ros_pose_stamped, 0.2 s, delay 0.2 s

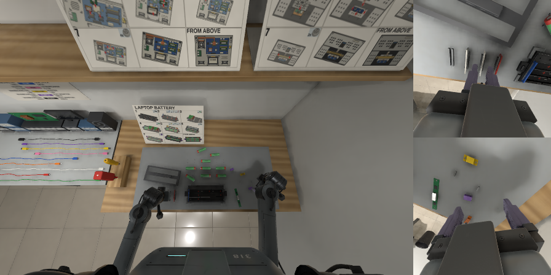R 259 -314 87, 0 0 -100, 71 -70 0, 94. L 189 242 62, 0 0 -100, 1 -100 0, 22. Base. Head 0 69. Camera 216 0 948, 36 0 -93, 0 -100 0
right_pose: {position: {x: 0.2588, y: -0.3137, z: 0.0873}, orientation: {x: -0.922, y: -0.388, z: 0.000, w: 0.001}}
right_gripper: {position: 0.0940}
left_pose: {position: {x: 0.1893, y: 0.2417, z: 0.0624}, orientation: {x: -1.000, y: -0.003, z: 0.002, w: 0.000}}
left_gripper: {position: 0.0221}
base: {forward: 0.0000, left: 0.0000, turn_left: 0.000}
head: {pan: 0.002, tilt: 1.200}

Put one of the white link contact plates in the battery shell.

right_pose: {position: {x: 0.2587, y: -0.3134, z: 0.0875}, orientation: {x: -0.922, y: -0.388, z: 0.000, w: 0.001}}
left_pose: {position: {x: 0.1889, y: 0.2416, z: 0.0453}, orientation: {x: -1.000, y: -0.003, z: 0.001, w: 0.001}}
base: {forward: 0.0001, left: 0.0000, turn_left: 0.000}
head: {pan: 0.000, tilt: 1.200}
